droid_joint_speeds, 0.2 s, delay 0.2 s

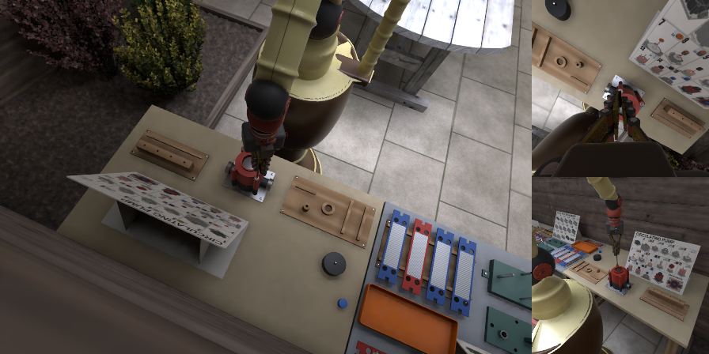R joints -2 -3 33 109 1 42 -33, 468 17 1025, -1 0 -100, 56 -83 -1, 4. Torso joints 257. Base. Camera 827 124 1756, -41 -9 -91, -39 92 8

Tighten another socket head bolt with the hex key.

[0.05, -0.01, 0.00, 0.01, 0.05, -0.01, 2.12, 1.00, 0.000, 0.000, 0.000, 0.00]
